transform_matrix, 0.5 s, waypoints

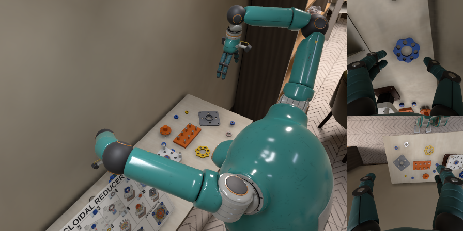R 328 -335 390, 0 0 -100, 0 100 0, 126, tips 0 -75 146, 12 74 147, -12 74 147. L 557 215 58, -1 0 -100, 93 -36 -1, 80, tips 0 49 146, 12 -47 147, -12 -47 147. Base. Camera -83 642 1082, 43 -59 -69, -82 -58 -2
right matrix: -1.000 0.000 0.000 0.328 0.000 1.000 0.004 -0.335 0.000 0.004 -1.000 0.390; gripper: 0.126; thumb: 0.000 -0.075 0.146; index: 0.012 0.074 0.147; middle: -0.012 0.074 0.147
left matrix: 0.361 0.933 -0.008 0.557 0.933 -0.361 -0.003 0.215 -0.006 -0.006 -1.000 0.058; gripper: 0.080; thumb: 0.000 0.049 0.146; index: 0.012 -0.047 0.147; middle: -0.012 -0.047 0.147
base: 0.000 0.000 0.000

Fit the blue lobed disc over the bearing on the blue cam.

right matrix: -1.000 0.000 0.000 0.328 0.000 1.000 0.004 -0.336 0.000 0.004 -1.000 0.390
left matrix: 0.353 0.936 -0.012 0.559 0.936 -0.353 0.006 0.217 0.002 -0.013 -1.000 0.014; index: 0.012 -0.048 0.147; middle: -0.012 -0.048 0.147
